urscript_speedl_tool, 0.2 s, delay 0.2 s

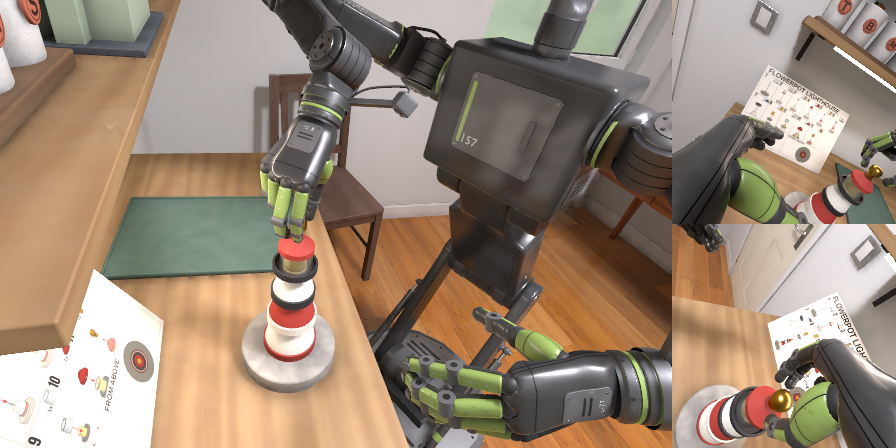R -10 324 435, -2 100 1, -39 0 -92, 37, tips 15 21 124, 23 72 126, 6 72 125, -10 40 66, -22 39 59. L 159 319 248, -59 38 71, 77 0 64, 96, tips 15 12 123, 21 -106 124, 4 -106 125, -13 -107 122, -28 -104 102. Base. Camera 625, 7 59 80, 99 -12 0

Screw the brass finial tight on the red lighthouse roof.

speedl(in_tool([-0.001, 0.002, -0.001, -0.02, -0.01, -0.37]), a=5) # right
rq_move(158) # right
set_thumb([0.000, 0.000, 0.000]) # right
set_index([0.000, 0.000, 0.000]) # right
set_middle([0.000, 0.000, 0.000]) # right
set_ring([0.000, 0.000, 0.000]) # right
set_little([0.000, 0.000, 0.000]) # right
speedl(in_tool([0.000, 0.000, 0.000, 0.00, 0.00, 0.00]), a=5) # left
rq_move(0) # left
set_thumb([0.000, 0.000, 0.000]) # left
set_index([0.000, 0.000, 0.000]) # left
set_middle([0.000, 0.000, 0.000]) # left
set_ring([0.000, 0.000, 0.000]) # left
set_little([0.000, 0.000, 0.000]) # left
set_base([0.000, 0.000, 0.00])
